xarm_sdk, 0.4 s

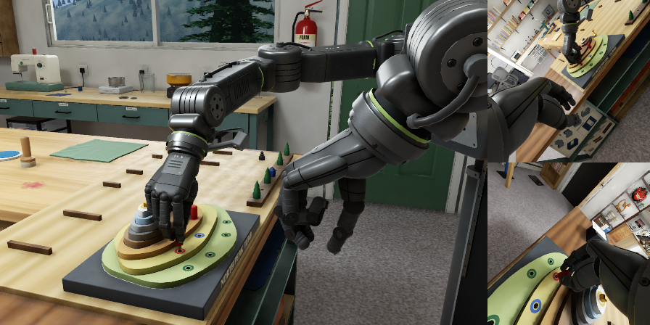R 630 97 86, 5 0 -100, 50 86 3, 5, tips 12 29 104, 20 47 105, 5 46 106, -9 34 52, -18 33 47. L 510 330 183, 0 0 -100, -72 70 0, 15, tips 13 -25 105, 20 -54 105, 6 -53 106, -8 -34 56, -18 -33 50. Base. Camera 663 649 366, -22 -93 -30, -97 23 1
right.set_servo_cartesian([629.6, 96.6, 86.0, 178.5, 2.1, 149.8])
right.set_gripper_position(56)
right.move_thumb(11.5, 28.6, 104.1)
right.move_index(20.1, 46.7, 105.3)
right.move_middle(4.8, 46.2, 105.5)
right.move_ring(-8.5, 34.2, 51.6)
right.move_little(-18.3, 33.1, 46.6)
left.set_servo_cartesian([510.3, 329.9, 183.2, 179.9, -0.1, -134.1])
left.set_gripper_position(161)
left.move_thumb(13.0, -25.4, 104.6)
left.move_index(20.0, -53.6, 105.5)
left.move_middle(5.6, -53.0, 105.6)
left.move_ring(-8.0, -33.6, 55.6)
left.move_little(-18.3, -32.7, 49.9)
base.move(0.0, 0.0, 0.0)

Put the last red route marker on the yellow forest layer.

right.set_servo_cartesian([629.1, 96.9, 79.6, 178.4, 2.1, 149.8])
right.set_gripper_position(0)
right.move_thumb(11.5, 32.6, 103.2)
right.move_index(19.8, 44.5, 104.6)
right.move_middle(4.7, 45.0, 105.1)
right.move_ring(-8.6, 34.4, 51.9)
right.move_little(-18.1, 33.1, 46.6)
left.set_servo_cartesian([510.4, 330.1, 183.0, 179.9, 0.0, -134.1])
left.set_gripper_position(160)
left.move_thumb(13.0, -25.3, 104.8)
left.move_index(19.5, -53.0, 105.4)
left.move_middle(5.5, -53.3, 105.7)
left.move_ring(-8.0, -33.5, 55.5)
left.move_little(-18.1, -33.2, 49.5)
base.move(0.1, 0.0, 0.0)
